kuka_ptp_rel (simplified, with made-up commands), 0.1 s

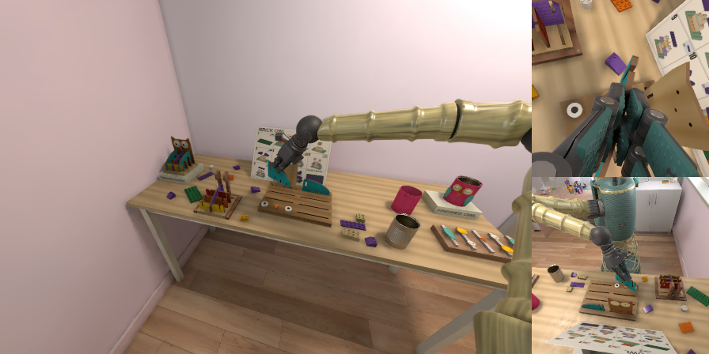R joints 131 48 54 112 99 46 26, 783 -154 203, 47 32 -82, 57 -82 0, 5. Torso joints 481. Base. Head -8 33. Camera 139 -13 571, 83 -11 -54, -14 -99 0

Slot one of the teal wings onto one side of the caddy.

PTP_REL {A1 0.80, A2 -3.52, A3 -0.20, A4 -0.46, A5 -1.55, A6 0.78, A7 7.49}
GRIP(0.0)
